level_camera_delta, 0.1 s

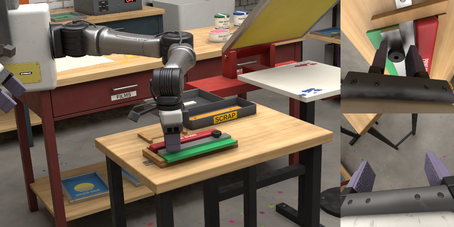R -435 409 1430, 63 77 5, -2 9 -100, 94. L -25 558 1423, 1 100 1, -10 -1 99, 35. Camera 608, -2 32 95, 100 6 0

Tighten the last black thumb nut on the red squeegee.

R500500500500500500500 L500501500499444500500
